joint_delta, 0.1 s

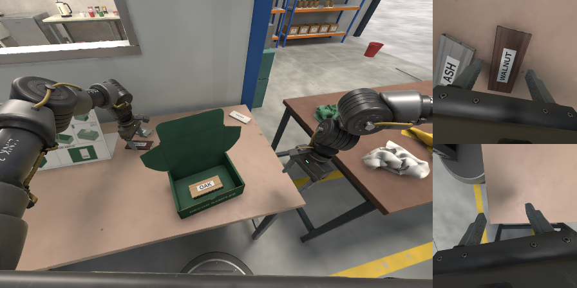R joints 108 48 -117 127 -63 9 -127, 406 -267 119, -9 19 -98, 91 40 0, 72. L joints 94 25 -135 48 -57 30 -152, 657 407 32, 0 0 -100, -100 5 0, 80. Torso joints 714. Base. Head 1 48. Camera 129 1 609, 67 1 -74, 2 -100 0

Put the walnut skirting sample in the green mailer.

R500501500500500500500500 L481495499486515497502500 B500500500
